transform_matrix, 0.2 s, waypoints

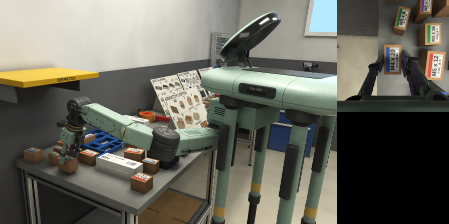R 610 520 66, 32 12 -94, 34 -94 0, 41. Base. Camera -405 926 553, 70 -67 -26, -68 -73 4
matrix: 0.884 0.341 0.321 0.610 0.320 -0.940 0.117 0.520 0.342 0.000 -0.940 0.066; gripper: 0.041
base: 0.000 0.000 0.000

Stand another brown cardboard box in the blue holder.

matrix: 0.881 0.349 0.320 0.613 0.328 -0.937 0.119 0.514 0.342 0.000 -0.940 0.107; gripper: 0.033
